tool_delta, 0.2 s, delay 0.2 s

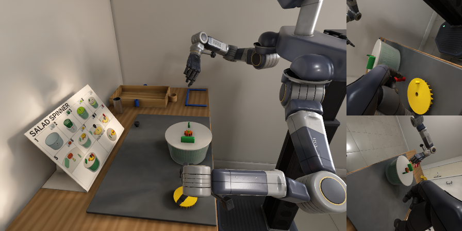R 73 396 1001, -44 90 -5, 13 1 -99, 26, tips 15 19 125, 15 75 125, 6 43 74, -10 40 66, -21 39 59. L 33 571 462, -37 91 19, -44 0 -90, 67, tips 15 9 124, 15 -102 125, 6 -44 74, -10 -40 66, -21 -39 60. Base. Camera 637, -1 51 86, 100 2 0

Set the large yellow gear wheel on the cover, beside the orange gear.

R509461501505501509501t500500500i501500500m500500500r500500499l500500500 L500500500500500500500t500501500i500499500m500500500r500500499l500500500 B500500500
